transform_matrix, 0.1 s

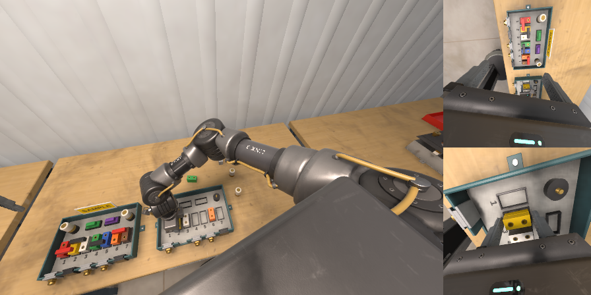R 389 37 36, 0 0 -100, 96 -26 0, 59. L 429 370 373, 0 0 -100, 84 -54 0, 110. Base. Head -28 49. Camera 118 -37 757, 58 -31 -75, -48 -88 0
right matrix: 0.262 0.965 0.002 0.389 0.965 -0.262 -0.001 0.037 0.000 0.002 -1.000 0.036; gripper: 0.059
left matrix: 0.541 0.841 0.000 0.429 0.841 -0.541 0.000 0.370 0.000 0.000 -1.000 0.373; gripper: 0.110
base: 0.000 0.000 0.000
head: -0.497 0.851

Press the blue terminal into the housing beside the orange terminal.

right matrix: 0.262 0.965 0.000 0.389 0.965 -0.262 -0.001 0.036 -0.001 0.001 -1.000 0.051
left matrix: 0.540 0.841 0.000 0.430 0.841 -0.540 0.000 0.370 0.000 0.000 -1.000 0.373
